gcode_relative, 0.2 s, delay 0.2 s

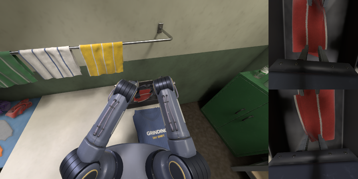R 648 -173 851, 15 26 -95, 96 19 21, 30. L 622 -39 853, 24 -18 -95, -96 -19 -21, 30. Base. Head 0 49. Camera 53 -1 1603, 66 0 -75, 0 -100 0

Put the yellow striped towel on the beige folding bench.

T1 G91 G1 X-2.8 Y-1.0 Z9.2 A0.1 B-0.6 C0.0 S40.4
T2 G91 G1 X-2.9 Y-0.1 Z8.9 A0.1 B-0.6 C0.0 S40.3
